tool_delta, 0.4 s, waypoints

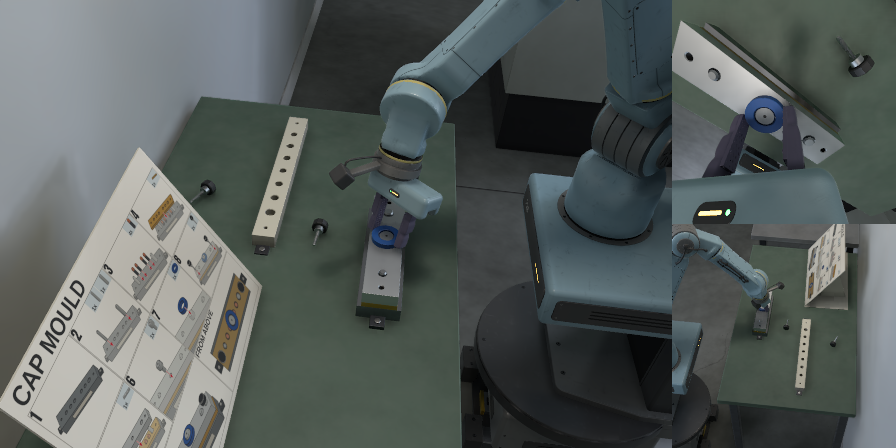R 95 652 749, -19 96 -18, -68 1 73, 41. Camera 724, 3 66 75, 100 -5 0

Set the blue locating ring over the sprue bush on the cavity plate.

R498500506500500500491
